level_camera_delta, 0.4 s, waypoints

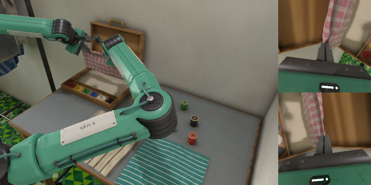R -101 488 894, -5 66 75, 38 -68 63, 2. L -261 489 988, 27 73 62, -38 68 -63, 2. Base. Camera 676, 0 61 79, 100 0 0

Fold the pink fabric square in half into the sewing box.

R521515535509499496501 L521516535509499497501 B500500500
